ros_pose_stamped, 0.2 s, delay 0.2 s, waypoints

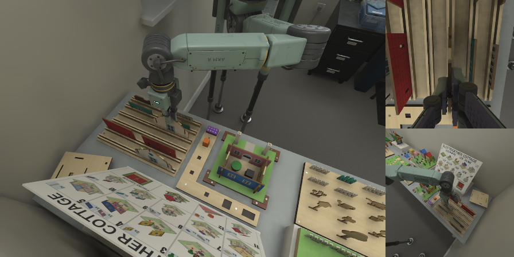R 701 -91 113, 0 0 -100, -100 1 0, 3. Base. Camera 1011 145 621, -50 -24 -83, -43 90 -1
pose: {position: {x: 0.7005, y: -0.0907, z: 0.1126}, orientation: {x: -0.704, y: 0.710, z: -0.001, w: 0.000}}
gripper: {position: 0.0029}
base: {forward: 0.0000, left: 0.0000, turn_left: 0.000}

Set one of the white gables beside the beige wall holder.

pose: {position: {x: 0.6995, y: -0.0890, z: 0.1047}, orientation: {x: -0.704, y: 0.710, z: -0.002, w: -0.005}}
gripper: {position: 0.0000}
base: {forward: 0.0000, left: 0.0004, turn_left: 0.000}
